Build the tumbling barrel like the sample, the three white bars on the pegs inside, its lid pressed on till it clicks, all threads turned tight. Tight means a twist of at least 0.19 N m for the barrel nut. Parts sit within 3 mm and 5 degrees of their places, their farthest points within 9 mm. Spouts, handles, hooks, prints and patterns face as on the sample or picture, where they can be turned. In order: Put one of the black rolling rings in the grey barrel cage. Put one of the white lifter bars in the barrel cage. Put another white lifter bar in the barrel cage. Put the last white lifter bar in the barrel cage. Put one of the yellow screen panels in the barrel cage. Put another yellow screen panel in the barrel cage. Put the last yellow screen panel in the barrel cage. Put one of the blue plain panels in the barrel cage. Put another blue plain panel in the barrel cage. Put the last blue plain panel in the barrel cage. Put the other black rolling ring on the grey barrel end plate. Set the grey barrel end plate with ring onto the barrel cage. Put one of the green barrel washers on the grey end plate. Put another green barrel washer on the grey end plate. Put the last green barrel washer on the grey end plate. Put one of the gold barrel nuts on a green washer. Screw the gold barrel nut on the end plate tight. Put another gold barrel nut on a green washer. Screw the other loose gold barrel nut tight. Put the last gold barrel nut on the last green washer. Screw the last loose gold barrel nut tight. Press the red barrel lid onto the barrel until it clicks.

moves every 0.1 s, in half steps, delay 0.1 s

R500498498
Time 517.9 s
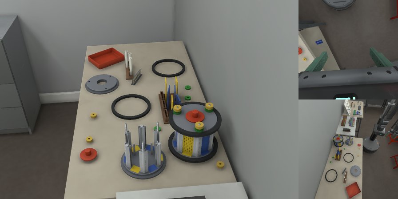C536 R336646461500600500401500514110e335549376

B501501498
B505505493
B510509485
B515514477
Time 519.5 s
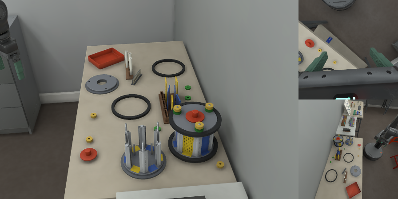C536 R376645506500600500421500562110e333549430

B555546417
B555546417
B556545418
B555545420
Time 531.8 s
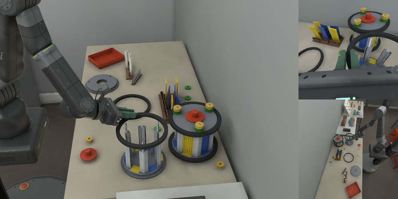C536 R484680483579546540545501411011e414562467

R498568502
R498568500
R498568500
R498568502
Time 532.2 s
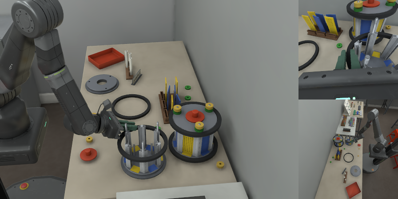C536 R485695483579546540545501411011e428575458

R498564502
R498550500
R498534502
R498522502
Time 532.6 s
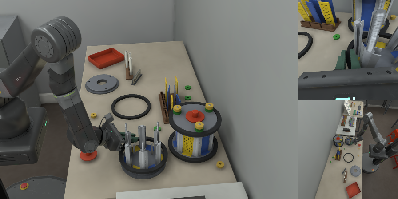C536 R485709483579545540545501411011e438588451

R498516502
R498512502502500500500
R498510502504500502500
hold
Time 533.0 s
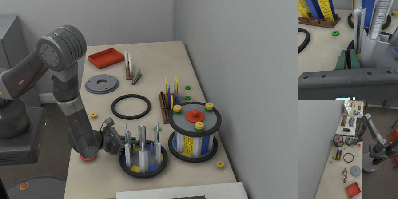C536 R485713483579545540545501411011e441593449

hold
hold
R498502502498502502500
R498498502496502500510
R496498502496500500506
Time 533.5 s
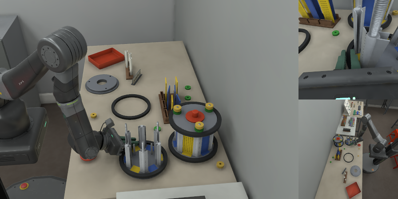C536 R485714483580545541545501411011e441594449

hold
hold
hold
hold
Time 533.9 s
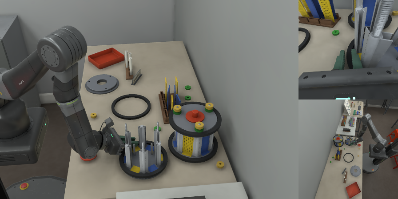C536 R484714483579545540545500411017e441593449

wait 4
R500498502
R500498504
hold
hold
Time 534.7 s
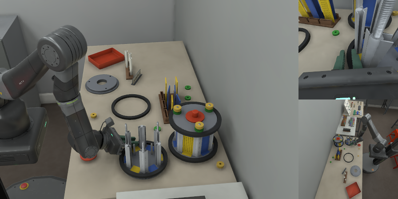C536 R484713484579546540545500411017e441593449

R498500502
hold
R498494502
R498474502
R498448502
R498420502
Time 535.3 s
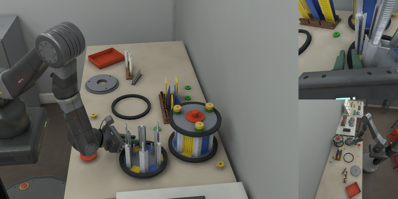C536 R484710484579545540545500411017e440591450

R498398502
R498390502
R498392500500500500540
R500406494498496504540
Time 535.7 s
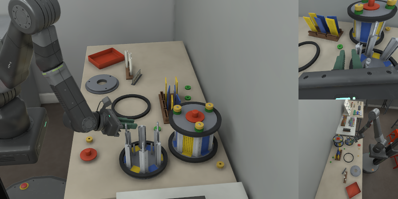C536 R484688484579546540545500411017e424571460

R501422486495490508540
R502448474493482513540
R503470462488476519540
R506484456484474521540
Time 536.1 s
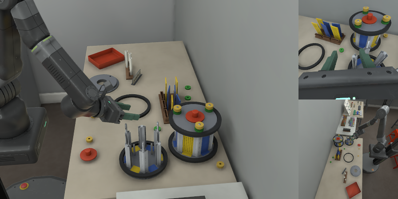C536 R484674479571553546554500416057e407558471

R504490456484472521540
R502494454482472519540
R502496454482474519529
R502500454480474518500
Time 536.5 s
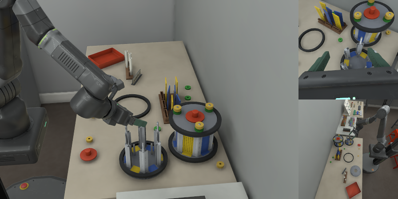C536 R485672469552568551570500429108e406557472

R502504454481472516500
R502508454479472514500
R502518454479474514500
R501536462481476510500
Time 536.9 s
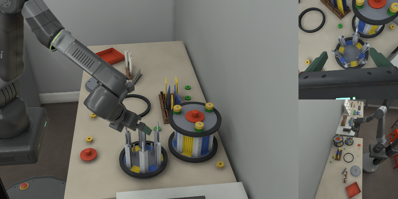C536 R486673460535580549582500443109e411560470

R500556470485482507500
R499568484492490503500
R498572496
R498574502
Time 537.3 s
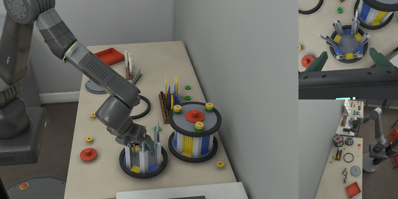C536 R487686453523587545589500455109e420566466

R498576502
R498574502
R498570500
R498558502
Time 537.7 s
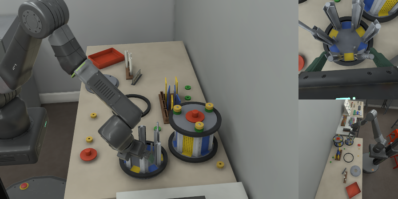C536 R487701453523587545589500455109e429574461

R498544502
R498530502
R498526502
R498524502
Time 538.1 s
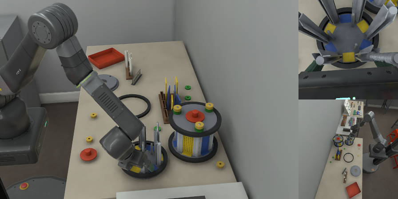C536 R487711453523587545589500455109e435581459

R498526500
R498526500
R498530500
R498532502
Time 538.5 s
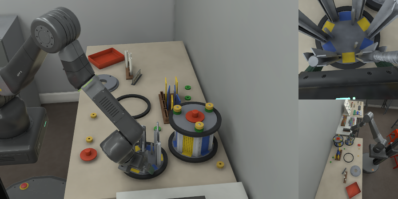C536 R487715453523586545589500455109e437583457

hold
R498532502496500502500
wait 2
R498508502
R498482502
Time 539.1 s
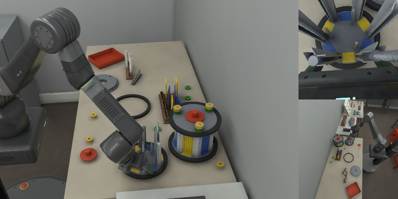C536 R487715453523586546589500455109e437584457

R498440502
R498400500
R498388502
R498390502
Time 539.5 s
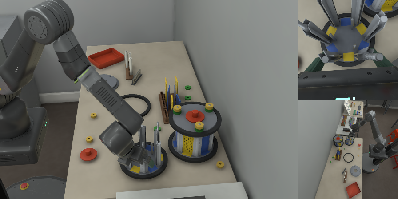C536 R487704452523587544589500454109e430576461

R498392502
R498396504500500500460
R497412510500498500460
R496434522500498500460
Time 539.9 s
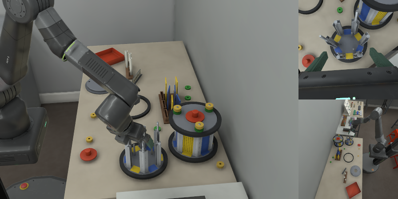C536 R487680453523587544589500454109e418564467

R496464550496498502460
R494486578494496503460
R490498598492494503465
R489502603492494503500
